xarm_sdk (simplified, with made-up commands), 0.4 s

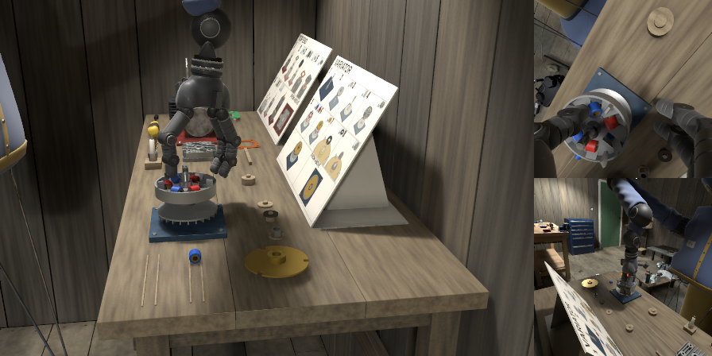R 594 -6 99, -12 -13 -99, 69 70 -17, 90, tips 0 -58 177, 15 55 178, -15 55 178. Base. Camera 827 -1050 456, -9 94 -34, 100 9 0
arm.set_servo_cartesian([594.1, -5.6, 99.1, -170.2, 0.2, 135.7])
arm.set_gripper_position(504)
arm.move_thumb(0.0, -57.5, 176.6)
arm.move_index(15.2, 55.2, 178.2)
arm.move_middle(-15.2, 55.3, 178.1)
base.move(0.0, 0.0, 0.0)

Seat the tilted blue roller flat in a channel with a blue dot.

arm.set_servo_cartesian([598.2, -1.9, 100.6, -170.3, 0.2, 135.7])
arm.set_gripper_position(502)
arm.move_thumb(0.0, -56.5, 176.3)
arm.move_index(15.2, 55.1, 178.5)
arm.move_middle(-15.2, 55.9, 178.3)
